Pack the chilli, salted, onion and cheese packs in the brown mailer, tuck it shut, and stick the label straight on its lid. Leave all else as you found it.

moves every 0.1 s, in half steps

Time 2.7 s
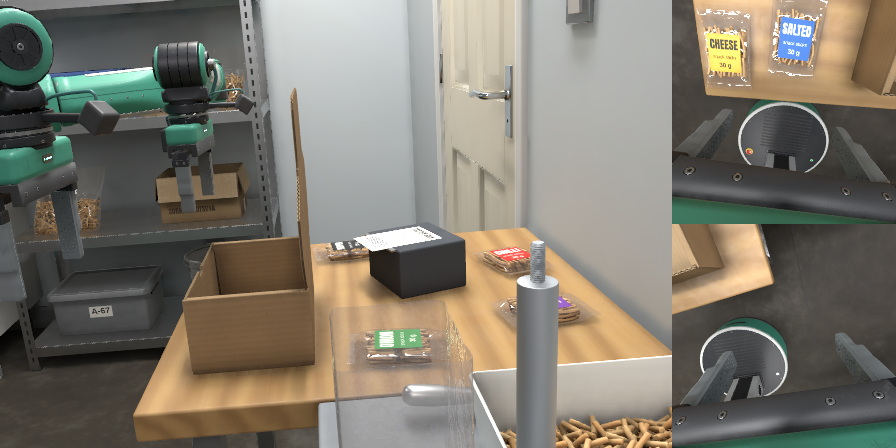C515 R420547403501600499494499400110e354504340 L437554512501600500494500400110e423511603

R498498502 L498498502
B502497501
B508489503
B516477506
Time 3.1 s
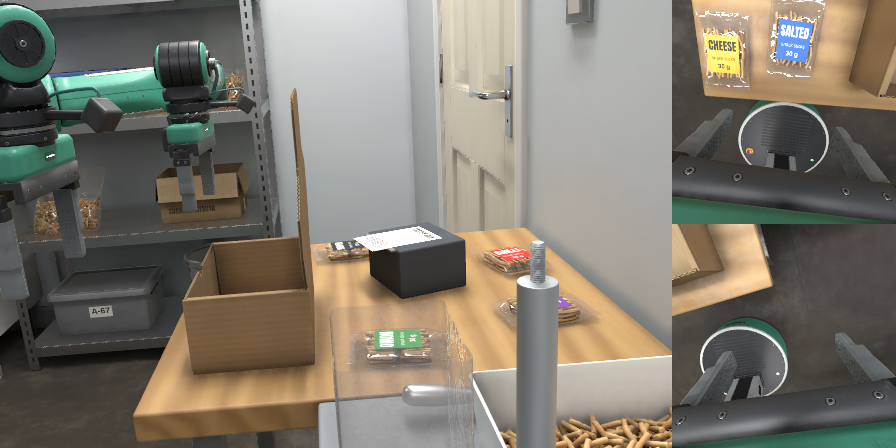C515 R422546402501600499494499400110e356504338 L438553511501600500495500400110e424511601

B523467509
B529458511
B534452512
B537449513
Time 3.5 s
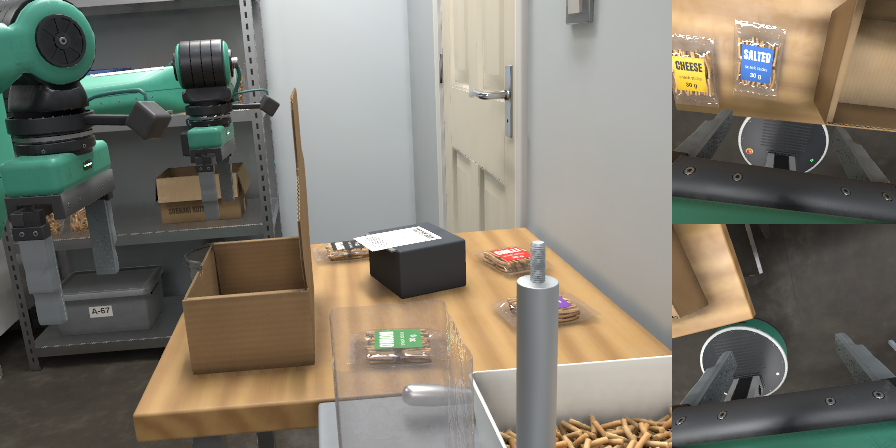C515 R438547386501600499498499400110e372504322 L450554495501600500498500400110e431511587

B536450514
B534452513
B531456512
B526464510
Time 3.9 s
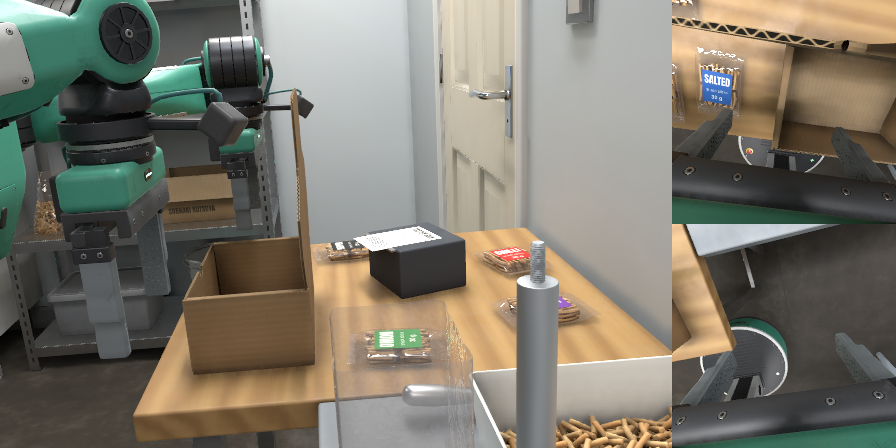C515 R453547371501600500501500400110e391504303 L461554481500600501501501400110e441510571

B518474507
B510485504
hold
hold
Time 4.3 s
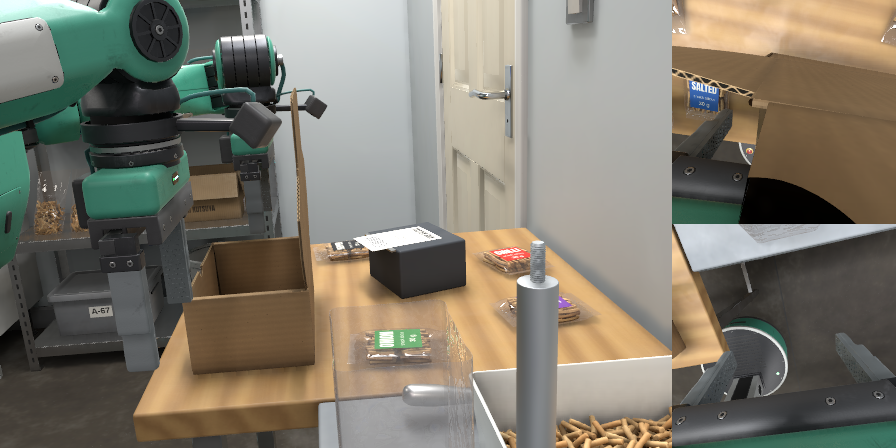C515 R459547366501600500503500400110e399504297 L466554476500600501503500400110e445510565

hold
hold
hold
hold
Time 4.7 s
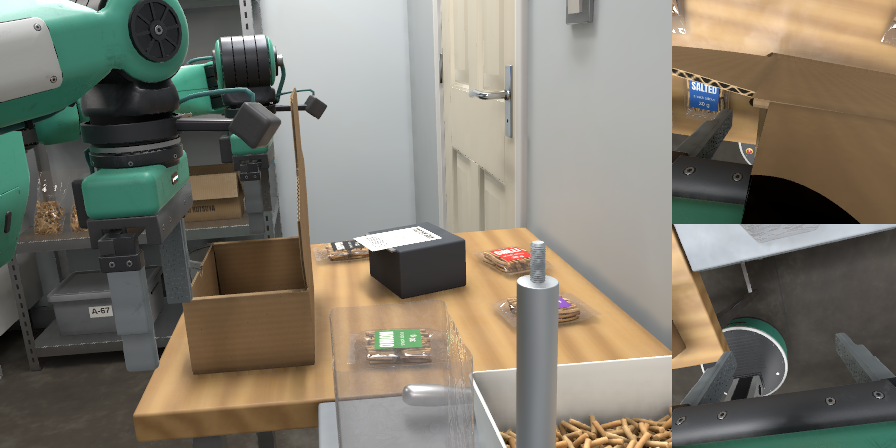C515 R460547366500600500502500400110e399504297 L466554475500600501503501400110e445511565

hold
hold
hold
hold
L498502528500502494494
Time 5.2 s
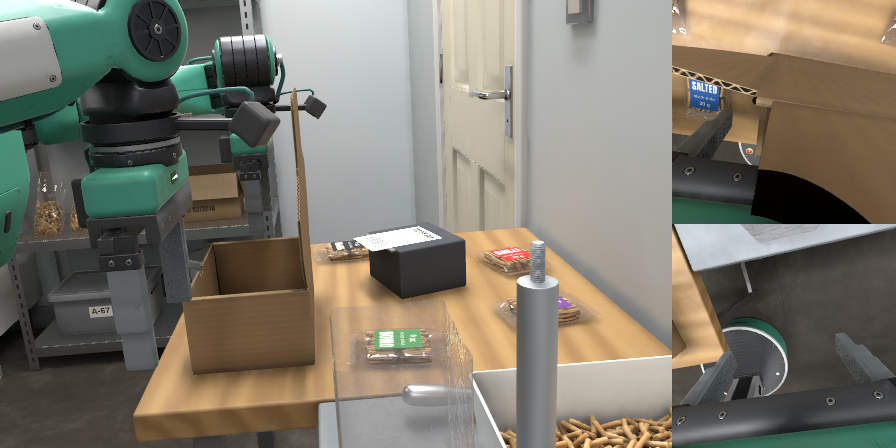C515 R459547366501600500502500400110e399504297 L466554476500600500503500400110e445511565

L495506558499504488500
L493512583499508484500
L491516593499510484500
L489526593499510486500
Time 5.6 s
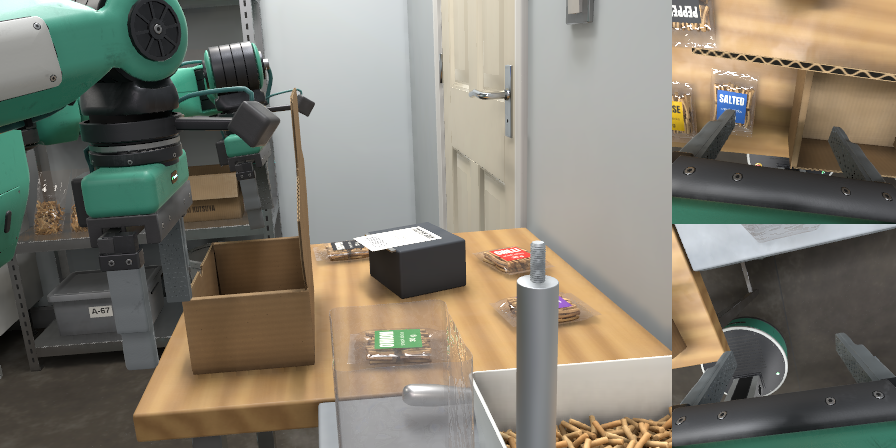C515 R459547366501600500503500400110e399504297 L465556491511599500498500400104e434513580

L487536587499508490500
L484550575500502494500
L482562563500494496500e439520554
L485560543500492496500e458520533
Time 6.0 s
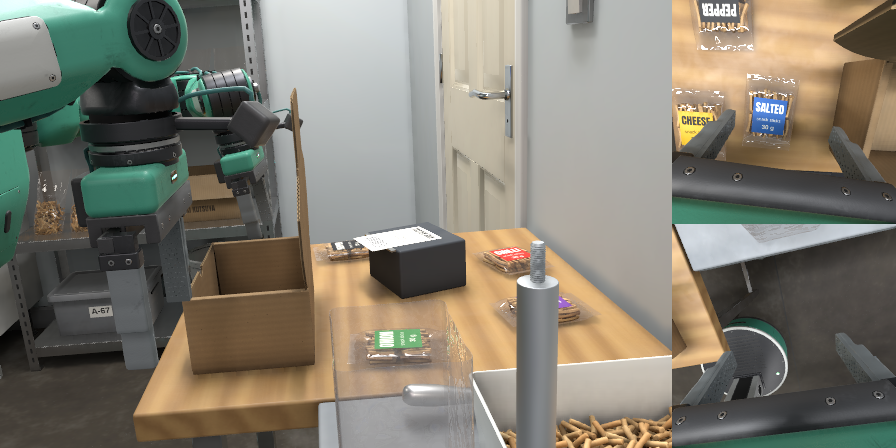C515 R459547366501600500502500400110e399504297 L461567507516599499496500400104e419518594

L489546525500494498500e473518522
L495526510500496500500
L496508504500498500500
hold
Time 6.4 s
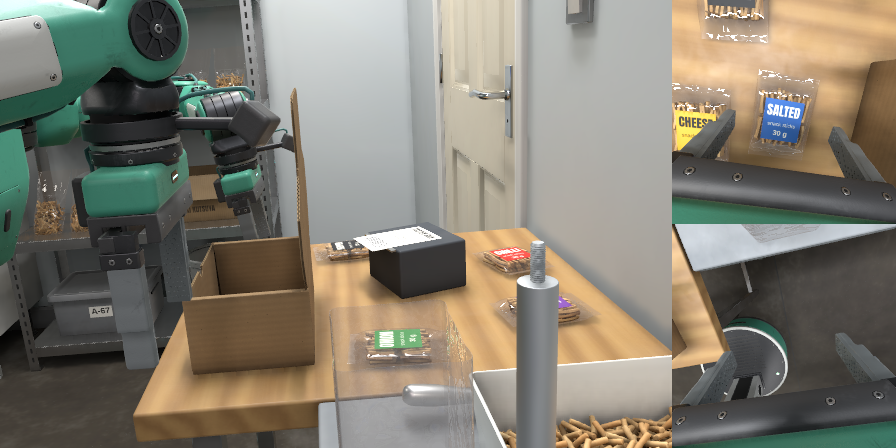C515 R459547366501600500502500400110e399504297 L460574510517599500499500400104e416520596

L498498500
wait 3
L498496500
hold
hold
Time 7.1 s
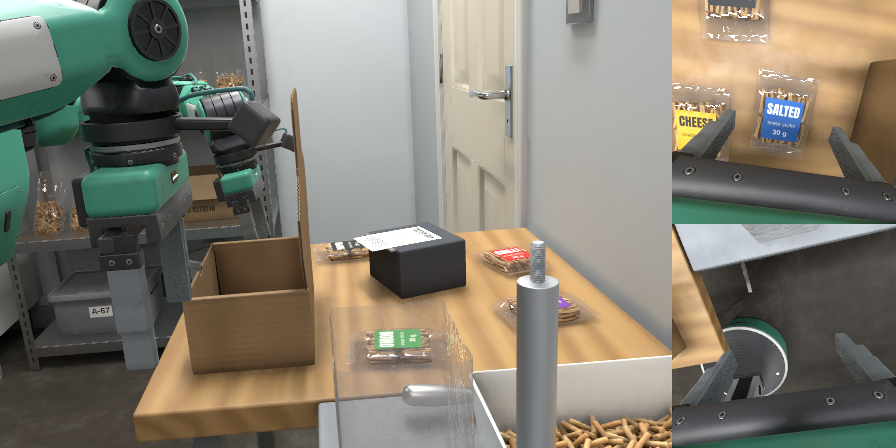C515 R459547366501600500502499400110e399504297 L460573510517598500499500400104e416520596

hold
L496526500
L496552500
L496560502
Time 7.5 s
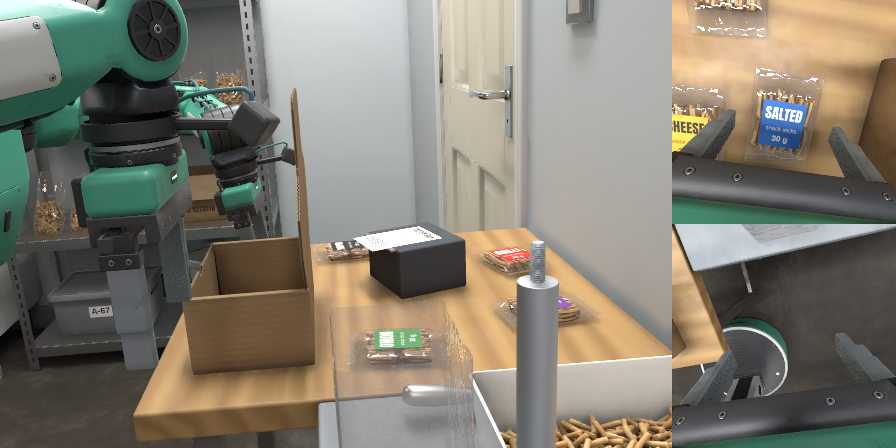C515 R459547366501600500502500400110e399504297 L460580510517599500499500400104e415522596

L498548502
L498526500
hold
L498498500
L498498500500500500460
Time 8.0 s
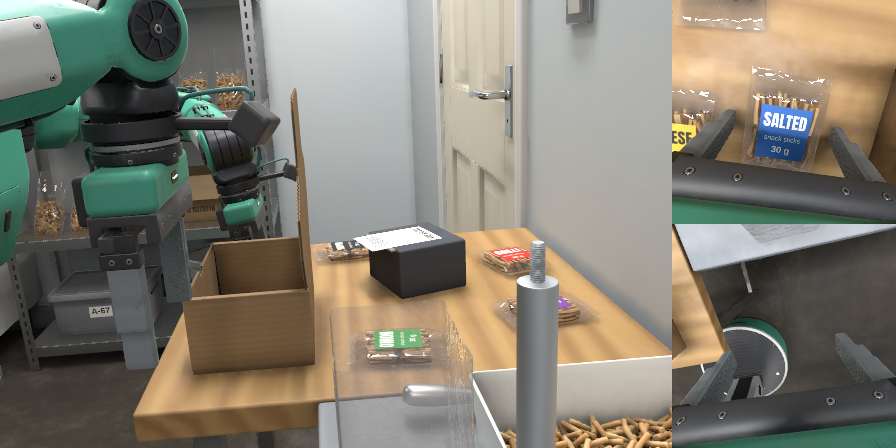C515 R459547366501600500502500400110e399504297 L460585510517599500499500400104e415525596

L498498500500500500460
L498498500500500500460
L498498500500500500476
hold
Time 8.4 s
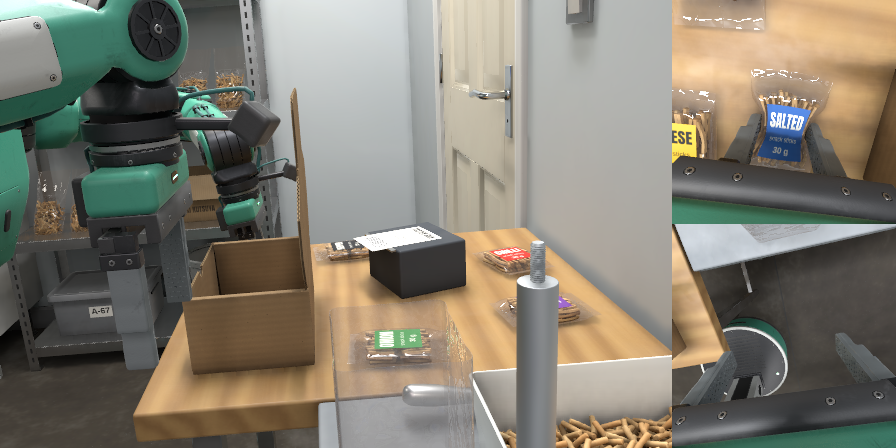C515 R459547366501600500502500400110e399504297 L460585510517599500499500400051e415525596

hold
hold
hold
hold
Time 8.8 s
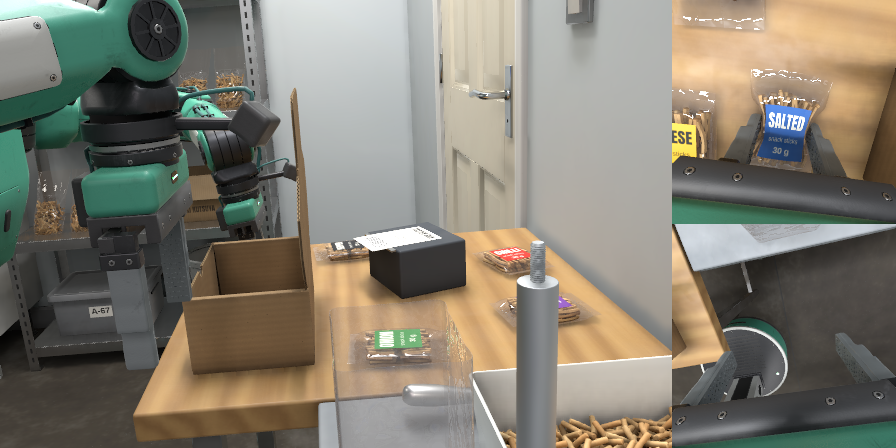C515 R459547366501600500502499400110e399504297 L460585510517599500499500400051e415525596

R527488512500500500494 L498468502
R558476525 L498436500
R578468535502502502500 L499416488e516462493
R588464539 L498412470e535458476
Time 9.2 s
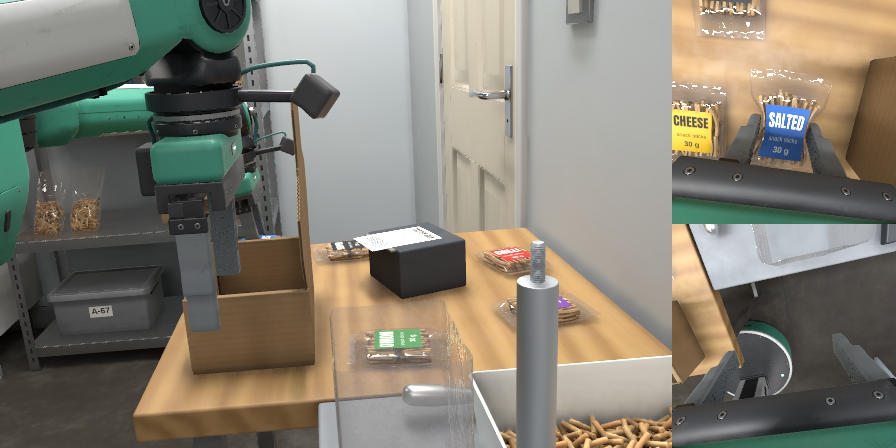C515 R472542372499600501501501400104e409501302 L460572508517599500499500400050e416521596

R592460539500502502500 L497416448502498502500
R593462541500502504500 L498426432504498504500
R593462545500504504500e584472569 L497434420502498502500
R589470551500506506500e583470577 L497444412
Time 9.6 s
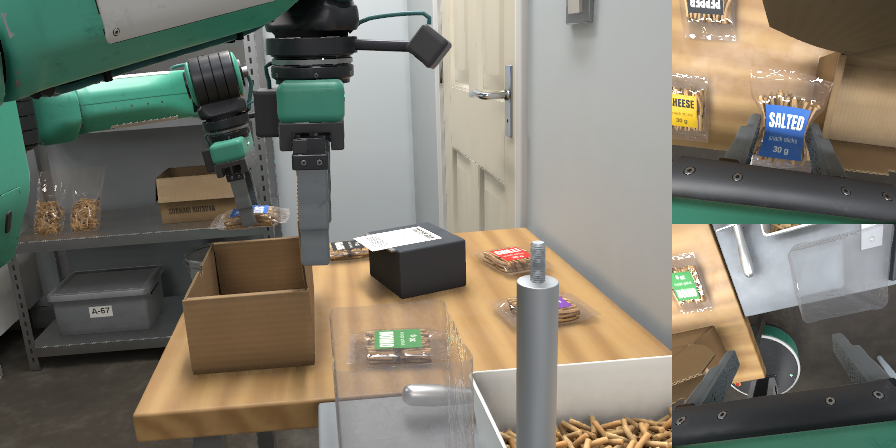C515 R492535381495600501499501400104e427496315 L460557493516599502501501400050e430513584

R576484564500506508500 L499456408502500498500
R565504578500506508500 L500470406504500496500
R551530585500506506500 L510488405506498498500
R537550586502504504500 L519504409506496498500
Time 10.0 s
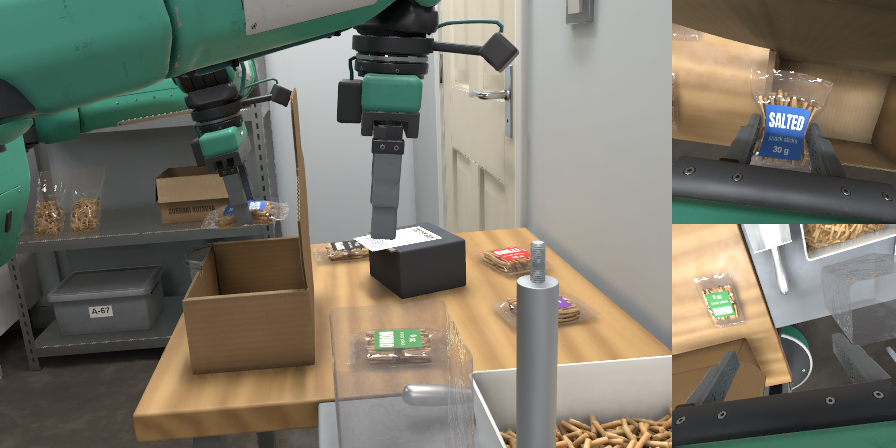C515 R504537396489599501495501400104e442494333 L462552476517598505501504400050e445508565

R523566583504502504500 L520518429504494498500
R515572579 L515526455502494498500
R511576580502500502500e535532554 L507518482
R509578580502500504500 L500506496e502500496
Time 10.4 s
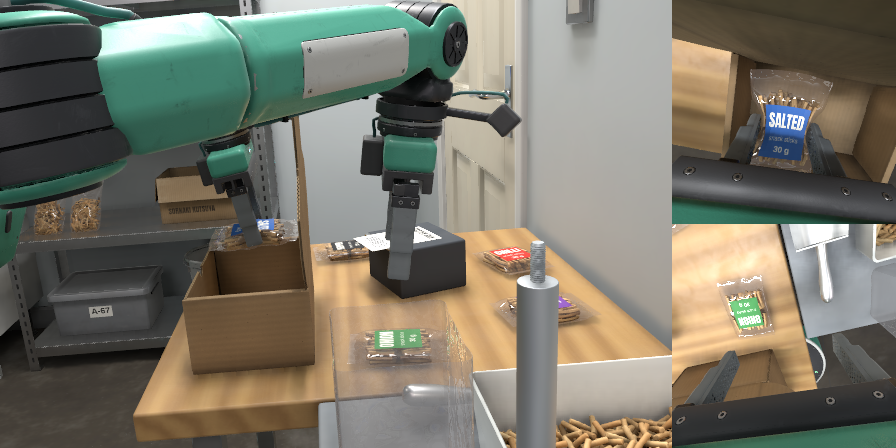C515 R508554415486599504494503400104e450501345 L465556465518598508505507400050e451510552

R506580576504502504500
R506580570504502504500
R505570554
R502554538
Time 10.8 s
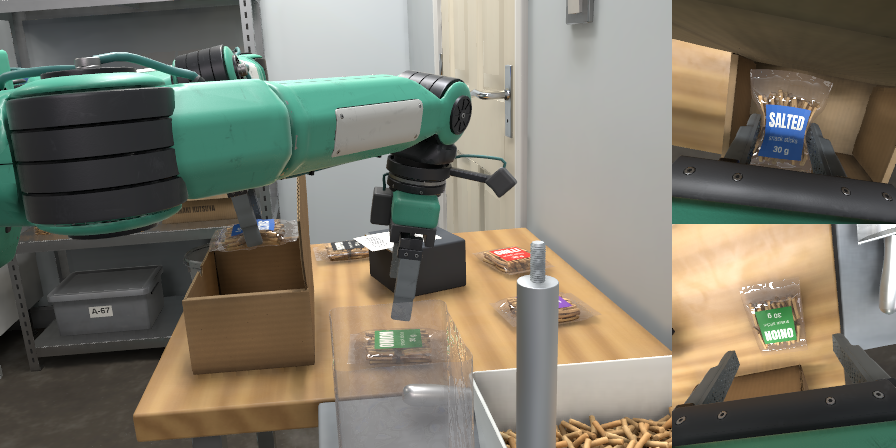C515 R509570428483598506493505400104e456509356 L466556465518598507505507400050e451509553

R499528518
hold
hold
hold
hold
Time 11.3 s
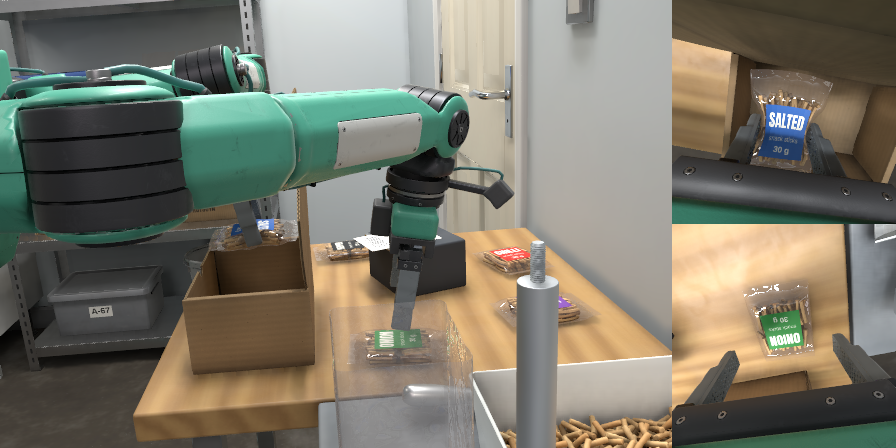C515 R509573430483598506494505400104e456511357 L465556465518598507505507400050e451509553

R498498500
hold
hold
R496496500
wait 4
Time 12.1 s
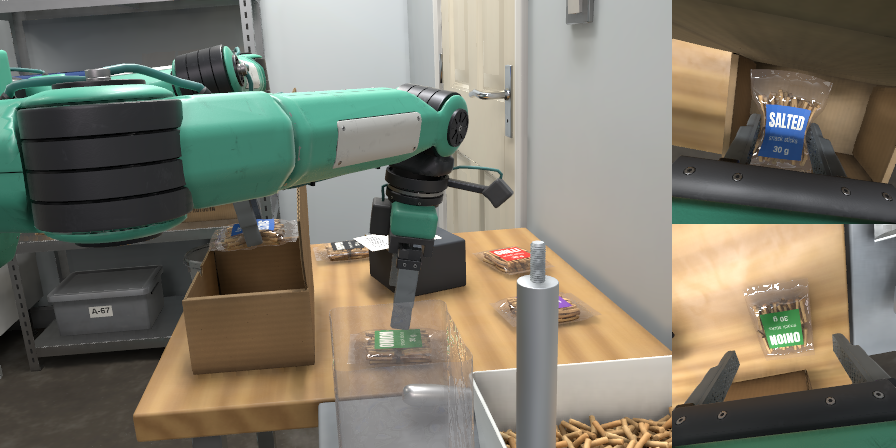C515 R509572430483598506494505400104e456511357 L465556465518598507505507400050e451509553

R494520496500500502500 L500524498500500502500
R490542495 L500554496
R492552494 L500578498
R496548498 L498584498
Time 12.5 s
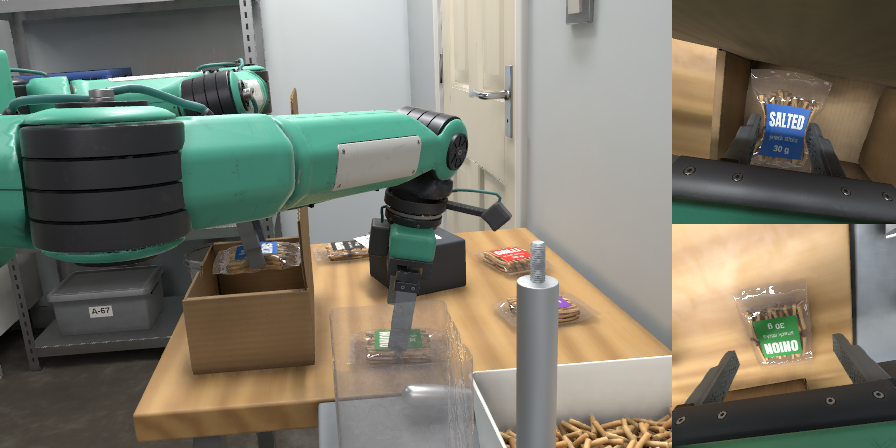C515 R508580429482598506493505400104e456515356 L466567464517598508505507400050e451515552

R496542500 L498576500
R496532500 L498564500e498532500
R498516500 L498550500
R498504500 L496536500
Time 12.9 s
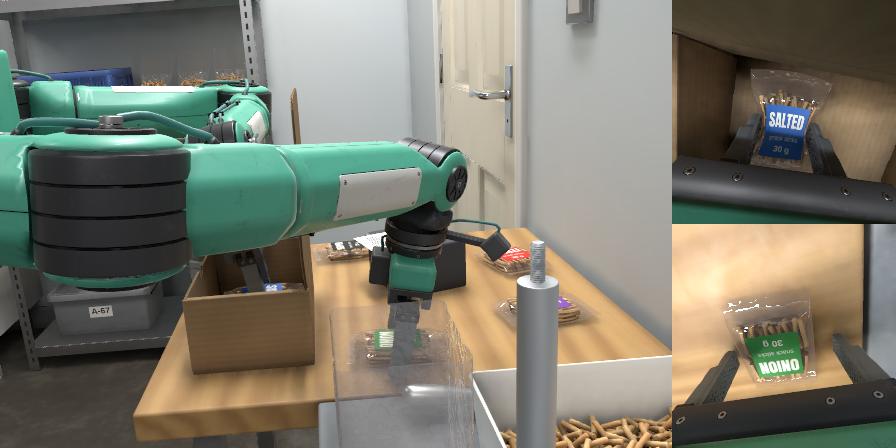C515 R508587429482598506494505400104e456519357 L466580464517598508505507400050e451523552

L496518500
hold
hold
R498498500500502500460 L498498500500500500518
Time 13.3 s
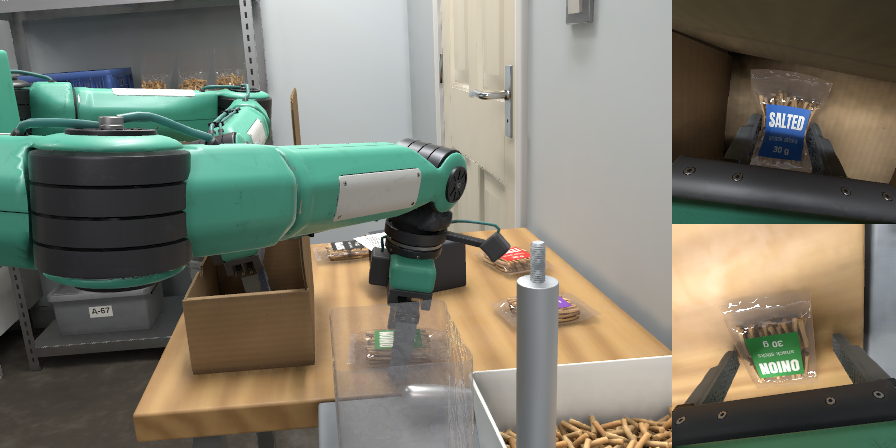C515 R508587429482598506494505400104e456519357 L466584464517598507505507400050e451524552

R498498500500502500460
R498498500500500500460
hold
R498498500500500500496
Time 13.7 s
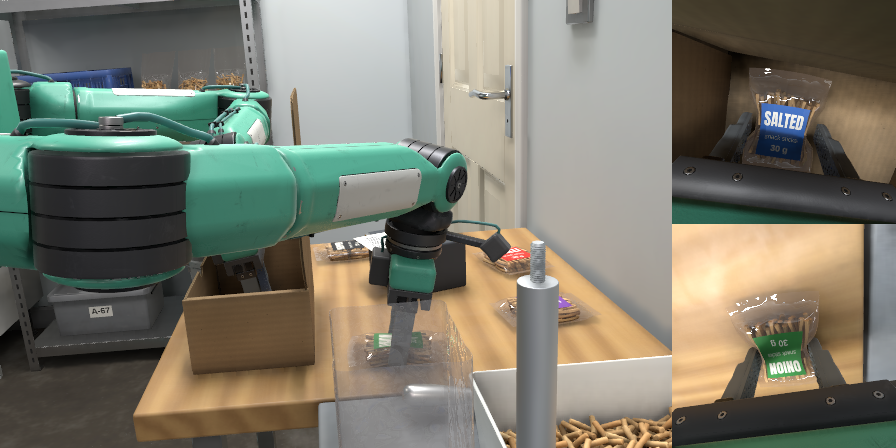C515 R508587429482598506493505400052e456519357 L466584464517598507505507400068e451524552

hold
hold
hold
hold
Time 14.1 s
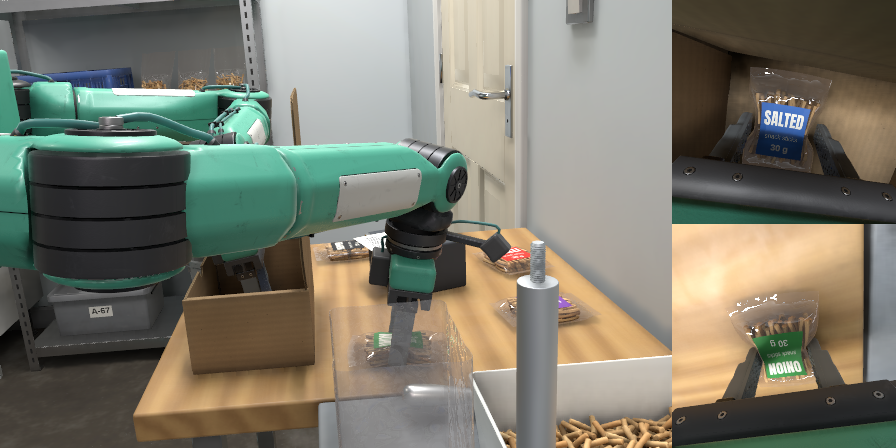C515 R508587429482598506493505400050e456519357 L466584464517598507505507400068e451524552

hold
R498466500 L500468500
R498432498 L500434500
R495406490502500498500 L498408500
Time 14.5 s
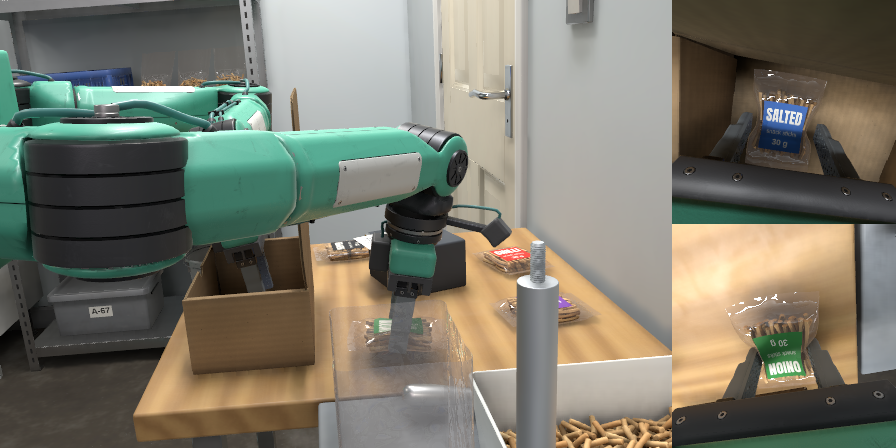C515 R508583429482598506493505400050e456515356 L466579464517598507505507400068e451521552

R491400483502502498500e491452481 L496400504500500500536e500446502
R492396472500502496500e486446475 L495402520e493444518
R492398464500502496500e484450473 L492418543
R492402460502504496500e480456467 L488450571
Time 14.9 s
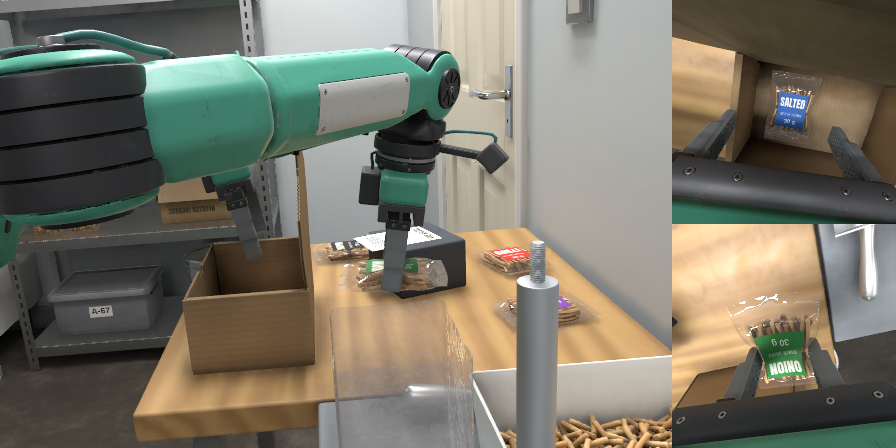C515 R507559423485599507492506401050e453505349 L465558469517598507505506400104e449510557

R490400463502504496500 L483480593498500502500
R484402461 L482502603
R474404463500502498500 L480510605496500500500
R460410466500502496500 L478514603496500500500
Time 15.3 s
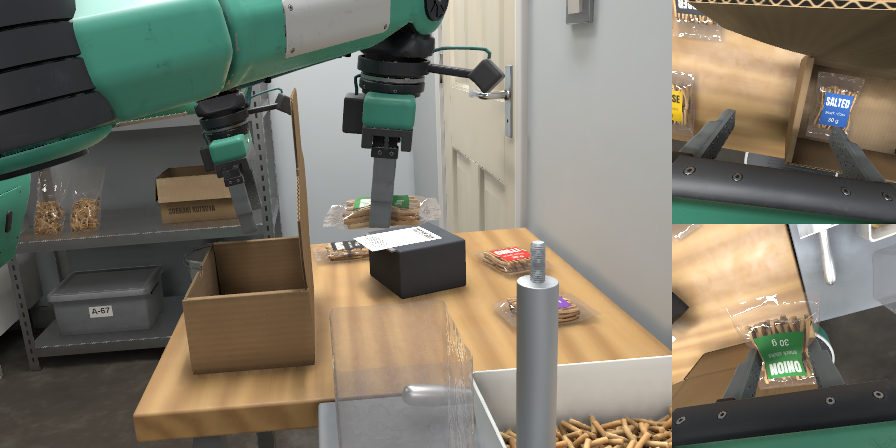C515 R505541416488599508490507401050e448495342 L462556486516598506505505400104e436511577

R440420471498500496500 L478516601496500498500
R419440483494498498500 L480520599496502498500
R404464498494496500500e472478470 L480522599
R396482510494494502500e477482475 L482526601498500500500
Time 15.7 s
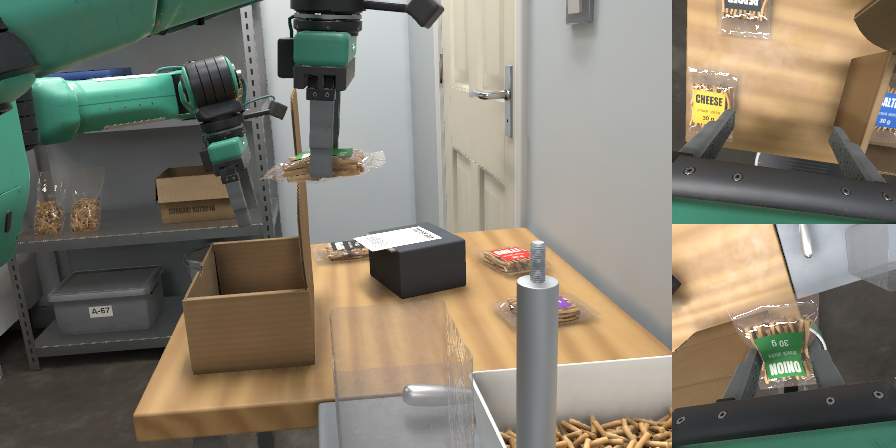C515 R489526411491599506491505401050e441489333 L456561511517598502504501400104e416515596

R395496520494490500500e483488483 L484532599498500500500
R400508530494486498500e492492492 L486536597
R406520540494486496500 L487540591
R425536555494488494500 L490538571
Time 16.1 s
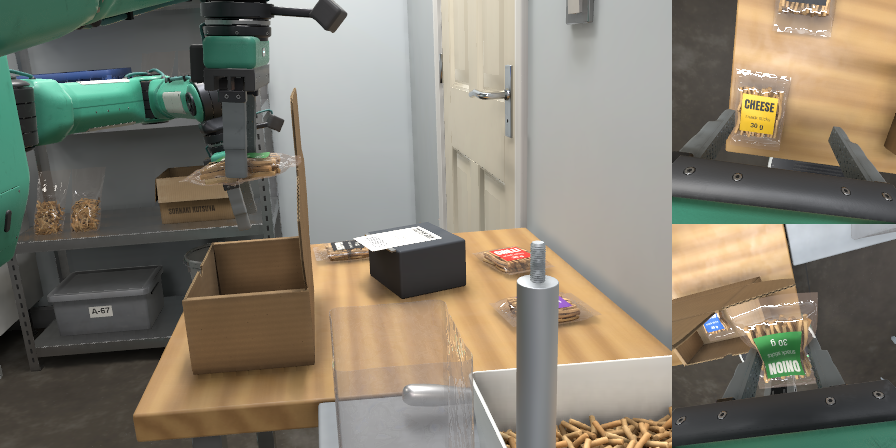C515 R468527416493600500499500400050e438487330 L453568531517598501503500400104e392517608

R448552565493490490500 L493534547
R476564574493494488500 L495522522500500500500
R496570576495496486500e546510567
R510572574495500484500e544510572
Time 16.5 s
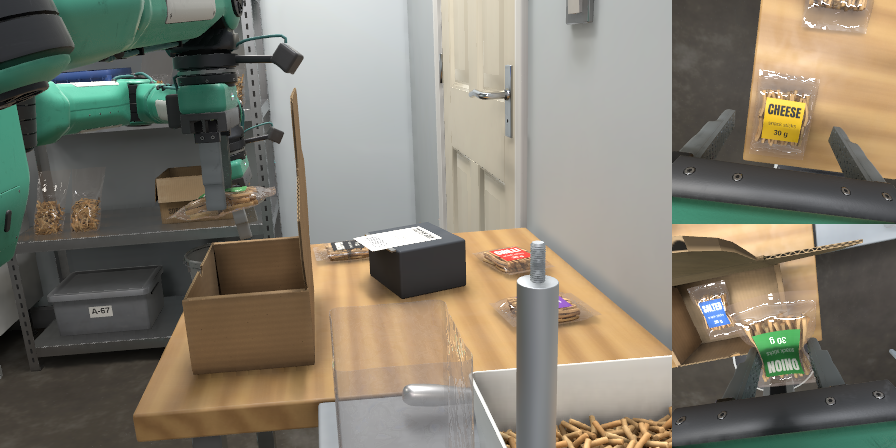C515 R461540431501600496504495400050e446488342 L452574538517599501503500400104e385517611

R516570569497500484500e540514568
R515562555497500486500
R510550537499500490500
R505528518
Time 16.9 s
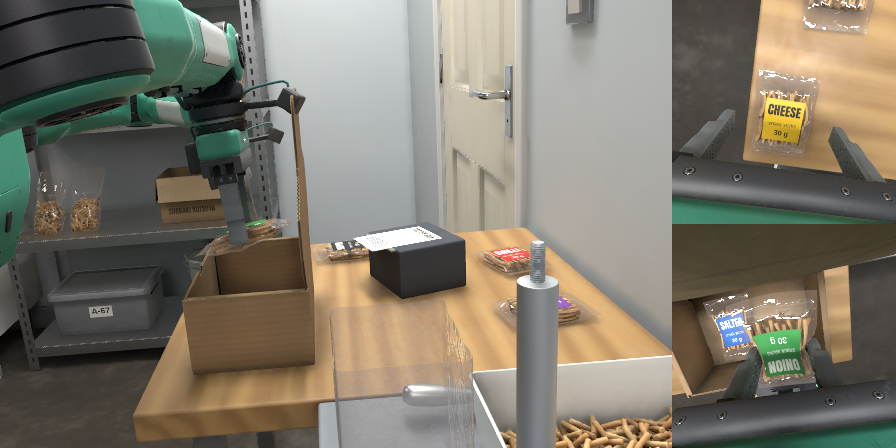C515 R464553444511599493503493400050e453491354 L452574538517599501503500400104e385518610

hold
hold
hold
hold
hold
